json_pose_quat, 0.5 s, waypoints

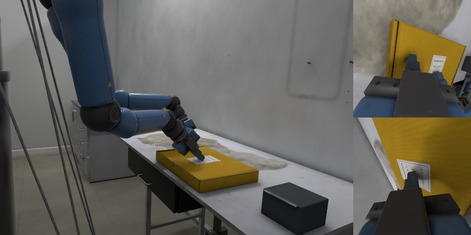R 565 -6 779, 72 -1 -70, -70 1 -72, 0. L 622 120 780, 35 -41 -84, -1 -90 43, 0. Base. Camera -4 -827 1087, 48 86 -15, 88 -48 4
{"right": {"position": [0.565, -0.006, 0.779], "rotation": [0.275, -0.647, 0.656, -0.277], "gripper": 0.000}, "left": {"position": [0.622, 0.120, 0.780], "rotation": [0.219, 0.960, 0.033, 0.173], "gripper": 0.000}, "base": [0.000, 0.000, 0.000]}

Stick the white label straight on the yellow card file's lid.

{"right": {"position": [0.539, -0.005, 0.775], "rotation": [0.268, -0.648, 0.659, -0.271]}, "left": {"position": [0.622, 0.119, 0.769], "rotation": [0.214, 0.961, 0.032, 0.173]}, "base": [0.000, 0.000, -0.001]}
